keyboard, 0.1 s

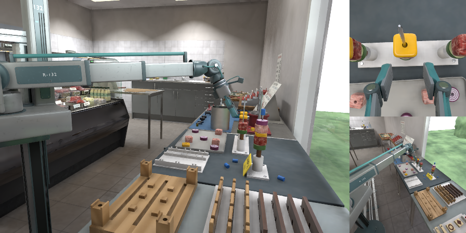R 280 191 1072, 48 87 -14, -29 0 -96, 44. Base. Camera 1167, 1 20 98, 100 -3 0

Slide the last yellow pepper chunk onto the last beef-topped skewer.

> a20 f7 s4 q1
